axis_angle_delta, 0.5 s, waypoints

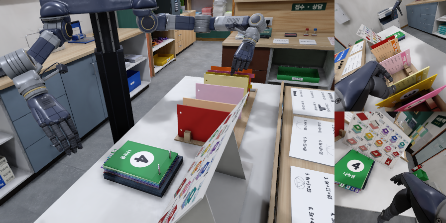R 710 -159 188, 0 0 -100, 81 58 0, 96, tips 15 -12 123, 21 106 124, 4 106 125, -13 107 122, -28 104 102. L 384 540 177, -17 -21 -96, -77 64 0, 4, tips 15 -33 125, 16 -60 126, 6 -44 74, -10 -40 66, -21 -39 60. Base. Camera 1318 5 562, -85 19 -48, 25 97 -6

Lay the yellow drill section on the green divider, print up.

right position: 0.0 0.0 0.0
left position: 0.1 -0.1 -2.7; rotation: 0.38 0.49 0.79 0.7; gripper: 0.4; thumb: 0.0 0.0 0.0; index: 0.0 0.0 0.0; middle: 0.0 0.0 0.0; ring: 0.0 0.0 0.0; little: 0.0 0.0 0.0
base: 0.0 0.0 0.0
